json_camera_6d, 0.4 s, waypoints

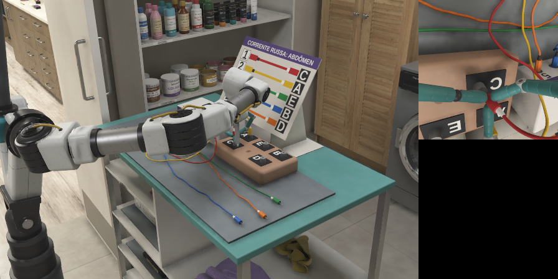R 88 6 1690, 1 62 79, -7 -78 62, 9, tips 0 -8 165, 9 5 166, -12 7 165. Base. Camera 832, -4 -90 -44
{"arm": {"position": [0.088, 0.006, 1.690], "rotation": [-0.998, 0.061, -0.033, -0.069, -0.784, 0.617], "gripper": 0.009, "thumb": [0.000, -0.008, 0.165], "index": [0.009, 0.005, 0.166], "middle": [-0.012, 0.007, 0.165]}, "base": [0.000, 0.000, 0.000]}

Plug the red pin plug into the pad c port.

{"arm": {"position": [0.090, 0.017, 1.686], "rotation": [-0.998, 0.057, -0.024, -0.057, -0.698, 0.714], "gripper": 0.000, "thumb": [0.000, -0.006, 0.163], "index": [-0.003, 0.001, 0.159], "middle": [-0.001, 0.002, 0.159]}, "base": [0.000, 0.000, 0.000]}
